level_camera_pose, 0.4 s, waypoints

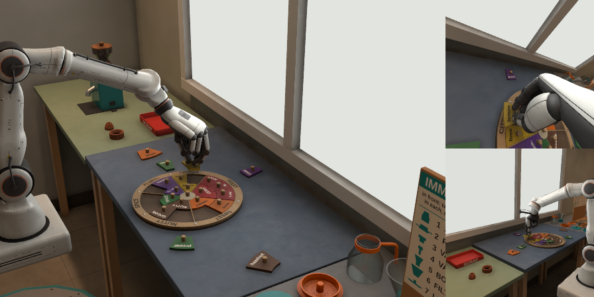R -112 840 1679, 0 100 1, 97 0 -23, 3, tips 21 53 176, 34 77 178, 8 78 177, -14 60 82, -31 58 75. Base. Camera 1696, -1 43 90, 100 1 0
R472710670500600501597500477003t500500500i500500500m500500500r500500500l500500500 B500500500

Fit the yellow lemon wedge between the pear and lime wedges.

R473711664500600501586500449000t501505499i500497499m500499499r500500499l501500500
